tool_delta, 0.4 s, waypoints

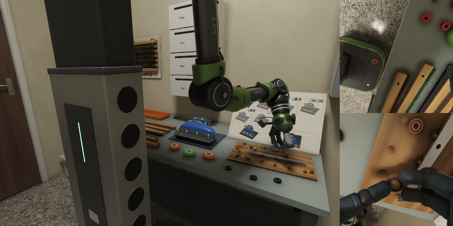R 434 340 672, 12 99 4, 5 -4 100, 9, tips 0 -14 128, 12 12 130, -12 12 130. L -425 261 1061, 0 100 0, 36 0 93, 126, tips 0 75 145, 12 -74 147, -12 -74 147. Base. Camera 426, -1 26 97, 100 3 0

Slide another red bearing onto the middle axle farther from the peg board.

R610582461494500442491t500505497i500497497m500495498 L500500500 B500500500
